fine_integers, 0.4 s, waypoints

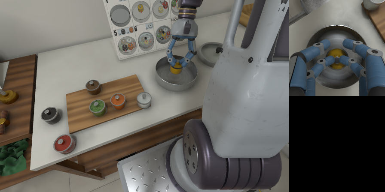R 646 -119 103, -38 22 -90, 50 87 -1, 23, tips 18 -20 147, 18 19 146, -18 12 144, -18 -12 144. Camera 304 163 472, 53 -21 -82, -37 -93 0
64559,-11874,10285,-7007,-26013,-1560,2273,1842,-1952,14665,1842,1921,14641,-1842,1192,14425,-1842,-1226,14397

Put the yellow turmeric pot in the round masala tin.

64565,-11851,6720,-7016,-26034,-1559,2316,1842,-1966,14668,1842,1950,14650,-1842,-495,13645,-1842,414,13654
